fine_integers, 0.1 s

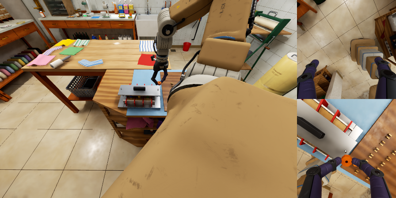R 236 -517 157, 0 1 -100, -46 -89 -1, 21, tips 0 -19 145, 0 19 146. L 330 335 340, 0 0 -100, 0 -100 0, 126, tips 0 75 146, 0 -74 147. Base. Head -60 50. Camera 54 -68 566, 32 -55 -77, -87 -50 0
23609,-51690,15671,-30448,7456,40,2100,0,-1890,14518,0,1870,14613,33046,33541,33982,-31410,-14,23,12610,0,7456,14601,0,-7407,14654,0,0,0,-10453,8743

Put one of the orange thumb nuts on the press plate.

23814,-51498,15609,-30628,6655,63,623,0,-889,14172,0,365,14099,33025,33540,33982,-31414,-14,6,12610,0,7456,14602,0,-7407,14654,17,22,-2,-10444,8742
